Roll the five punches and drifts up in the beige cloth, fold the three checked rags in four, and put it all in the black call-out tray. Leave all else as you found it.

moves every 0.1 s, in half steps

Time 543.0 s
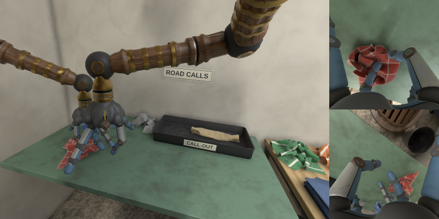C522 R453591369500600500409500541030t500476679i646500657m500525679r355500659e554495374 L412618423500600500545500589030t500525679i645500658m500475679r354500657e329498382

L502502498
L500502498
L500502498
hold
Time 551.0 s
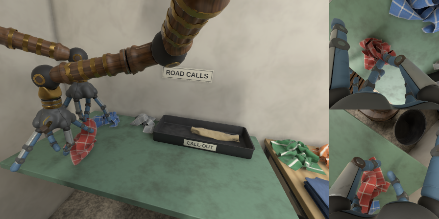C522 R403604382500600499410501544030t500476679i646500657m500525679r355500659e503505376 L405591430500600499499501600000t500509681i627500672m500489679r385500677e322487379

hold
hold
hold
hold
R508500500500496500500e502494502
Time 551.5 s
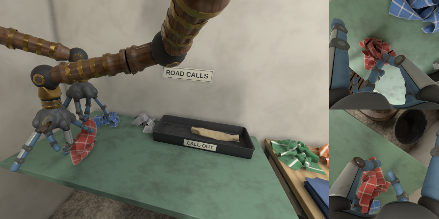C522 R402604382500600500411500545030t500476679i646500657m500525679r355500659e502505376 L405591430500600499499501600000t500509681i627500672m500489679r385500677e322488379

R516504507500492500500e508494502
R523508513500490502500e516498503
R529514516500486502500
R531518518502484500500
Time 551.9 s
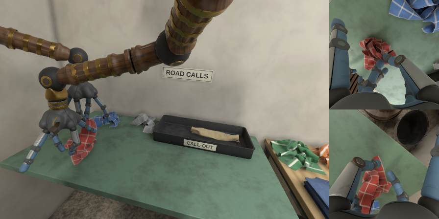C522 R407606385500600500407500538030t500476679i646500657m500525679r355500659e506504376 L405591430500600500499500600000t500509681i627500672m500489679r385500677e322487379

R527522516502482500500
R521528515500484500500
R517532513500486500500
R512536509500488500500
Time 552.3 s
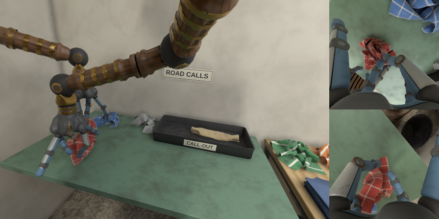C522 R412613389500600500403500526030t500476679i646500657m500525679r355500659e509506376 L405591430500600500499500600000t500509681i627500672m500489679r385500677e322487379

R508536506502490500500
R506528504502494500500
R504518500500496500500e492504498
R502508498
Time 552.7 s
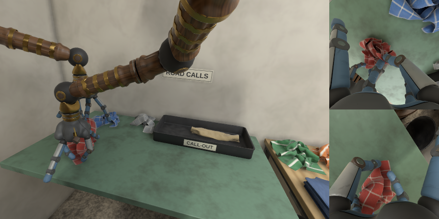C522 R413619390500600500402500520030t500475679i646500657m500525679r355500659e508509374 L405591430500600500499500600000t500509681i627500672m500489679r385500677e322487379

hold
hold
R502498498
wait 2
R504498498502498500500
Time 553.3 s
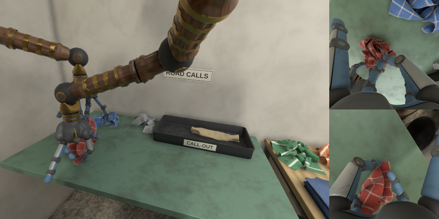C522 R413620390500600500402500520030t500476679i646500657m500525679r355500659e508509375 L406591430500600500499500600000t500509681i627500672m500489679r385500677e322488379

R508500500502496500500
R510500501500496500500
R508500500500496500500
hold
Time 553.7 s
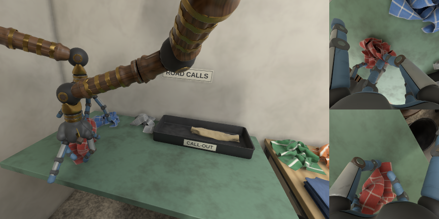C522 R414620391500600500401500517030t500476679i646500657m500525679r355500659e509509375 L406591430500600500499500600000t500509681i627500672m500489679r385500677e322488379

R502498498
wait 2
R502500498
R502502498
R502502496
R502504496
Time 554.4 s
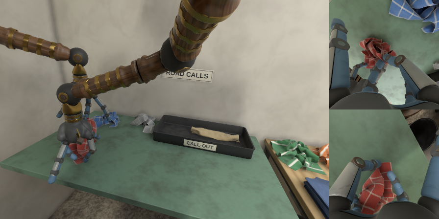C522 R414620391500600501401500517029t500476679i646500657m500524678r355500659e509509375 L406591430500600500499500600000t500509681i627500672m500489679r385500677e322488379

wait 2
Rt500505500m500496500
hold
R500502498
Rt500505500m500496500
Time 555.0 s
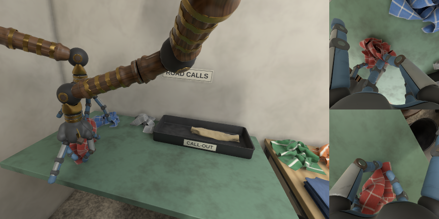C522 R414620391500600501401500517021t500480679i646500657m500521678r355500659e509509375 L406591430500600500499500600000t500509681i627500672m500489679r385500677e322488379

hold
Rt500504500m500496501
Rt500505500m500496501
Rm500496500
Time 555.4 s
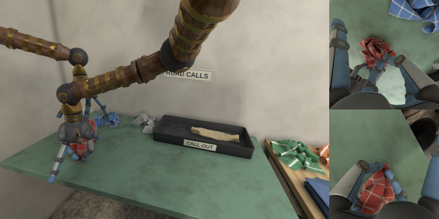C522 R414620391500600501401500517011t500485679i646500657m500516679r355500659e509509375 L405591430500600500499500600000t500509681i627500672m500489679r385500677e322488379

R502504496t500505500m500496500
Rt500505500m500496500
R502502496t500504500
Rt500505500m500496500
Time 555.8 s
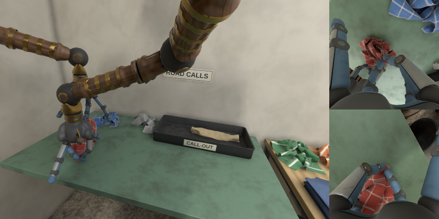C522 R414620391500600501401500517001t500491679i646500657m500512679r355500659e509509375 L406591430500600500499500600000t500509681i627500672m500489679r385500677e322488379

Rt500505500m500496500
Rt500506500m500495500
Rt500506500m500498499
Rt500507496i498500502m500492496r500500499
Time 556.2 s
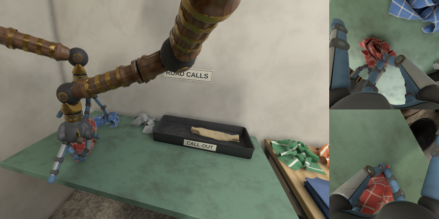C522 R414620391500600501401500517000t500493681i646500657m500511680r355500659e509509375 L406591430500600500499500600000t500509681i627500672m500489679r385500677e322488379

R502504498t500510494i493500506m500486493r504500503
R500504498t500510493m500485492r508500507
Ri492500506r508500506
Ri492500506r506500505
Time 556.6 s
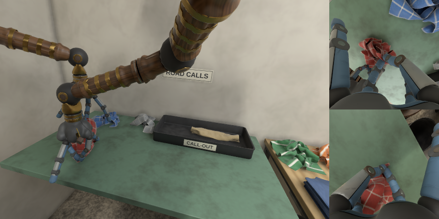C522 R414620391500600501401500517000t500496679i639500663m500508679r364500666e509509375 L405591430500600499499501600000t500509681i627500672m500489679r385500677e322488379

Ri492500506r505500504
Ri492500505r507500504
Ri492500505r504500503
Ri492500505r502500501
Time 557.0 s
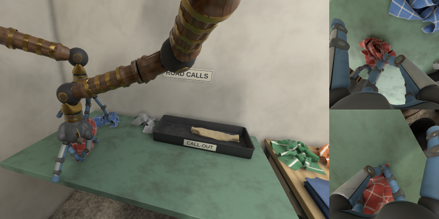C522 R414620391500600501401500517000t500495679i629500670m500509679r374500673e509509375 L406591430500600500499500600000t500509681i627500672m500489679r385500677e322488379

Ri492500505
Rt500511494i491500505m500484491
Rt500512493i494500503m500483490r502500501
Ri496500502r504500502
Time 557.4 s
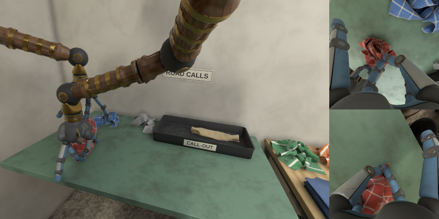C522 R414620391500600501401500517000t500495680i621500675m500509679r372500671e509509375 L405591430500600500499500600000t500509681i627500672m500489679r385500677e322488379

Ri497500501r505500503
Ri497500501r504500502
Ri497500501r504500502
R502498498
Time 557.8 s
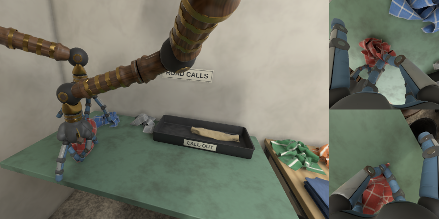C522 R414620391500600501401500517000t500495679i616500677m500509679r378500675e509509375 L405591430500600500499500600000t500509681i627500672m500489679r385500677e322488379

R502496498r503500501
R502494496r503500501
R506486494r503500501
R508478494498500500500r504500501
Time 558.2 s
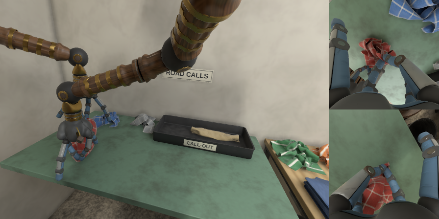C522 R415618390500600500401500517000t500495679i616500677m500509679r382500676e510508375 L405591430500600499499501600000t500509681i627500672m500489679r385500677e322488379

R512474495498498500500r503500501
R514476495500496500500
R514478493500496500500i499500500
R517480491500496500500
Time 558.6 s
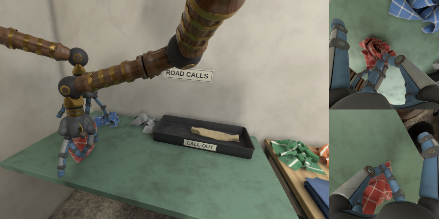C522 R418613389500600500401500514000t500495679i615500677m500509679r384500677e514506376 L406591430500600500499500600000t500509681i627500672m500489679r385500677e322488379

R519480489500496500500
R519482489500496500500t500505496i506500498m500490495r495500498
R517484489i510500496r491500496e512488505
R512488493500498500500i511500495m500489494r490500495
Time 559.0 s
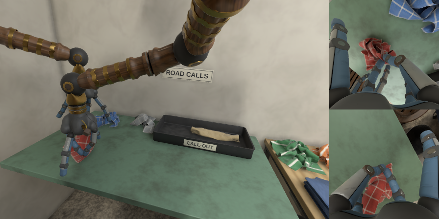C522 R421610387500600500401500512000t500494679i622500674m500509680r378500674e519504377 L406591430500600500499500600000t500509681i627500672m500489679r385500677e322487379

R506492494t500504498i501500499m500494497r498500499
Rt500503498i504500497m500496497r496500497
Ri505500496r494500497
Rt500503498i509500495r491500495
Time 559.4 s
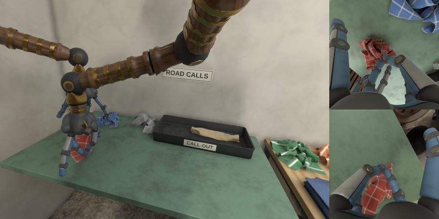C522 R422609387500600500401500511000t500493679i627500671m500509679r372500671e520503377 L405591430500600499499501600000t500509681i627500672m500489679r385500677e322487379

Rt500503498m500495497
R500498498t500500499i505500497m500498498r496500497
R498498500t500489500i508500495m500509500r492500494
R494498502500498500500t500480500i512500491m500519500r488500491
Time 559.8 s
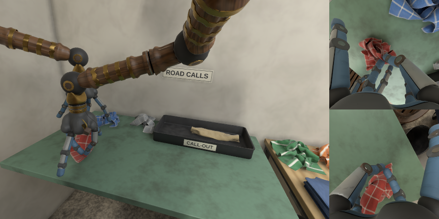C522 R421609388500600500401500511004t500488679i636500665m500512678r364500666e519503377 L406591430500600500499500600000t500509681i627500672m500489679r385500677e322487379

R492498502t500478501i512500491m500521501r488500490
R492498502t500485500
R492498502500498500500
R490498503i502500498m500503500r497500497
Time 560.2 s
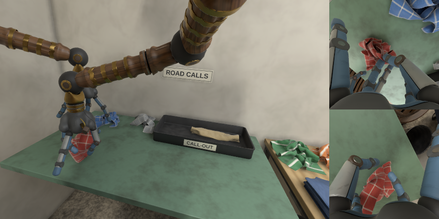C522 R419609388500600500400500509041t500469679i644500659m500530679r359500662e517503377 L405591430500600500499500600000t500509681i627500672m500489679r385500677e322487379

R490498503r497500497
R492498504t500501500m500499500r497500497
R492498502500498500500i503500497
R490498501r497500497
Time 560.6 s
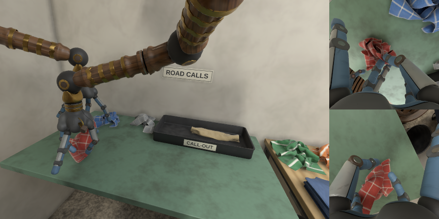C522 R417609390500600499400500509040t500470679i644500660m500530679r361500663e514503377 L406591430500600500499500600000t500509681i627500672m500489679r385500677e322487379

R490498503r497500497
R492498504500498500500r497500498
R494498500
R498498498
